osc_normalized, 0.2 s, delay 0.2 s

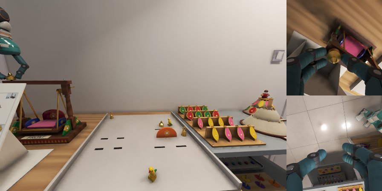R 362 -407 327, 1 1 -100, -65 76 0, 29, tips 0 -24 145, 12 23 146, -12 23 147. L 55 773 288, 0 0 -100, 98 -18 0, 26, tips 0 21 145, 12 -22 146, -12 -21 146. Base. Head 46 11. Camera 173 67 286, 68 70 -20, 72 -70 0

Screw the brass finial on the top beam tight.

[0.000, 0.000, 0.000, 0.000, 0.000, 0.000, 0.53, 0.000, 0.000, 0.000, 0.000, 0.000, 0.000, 0.000, 0.000, 0.000, -0.001, 0.000, -0.001, -0.001, 0.000, 0.687, 0.54, 0.000, 0.000, 0.000, 0.000, -0.009, 0.000, 0.000, 0.000, 0.000, 0.000, 0.000, 0.000, 0.000, 0.000]
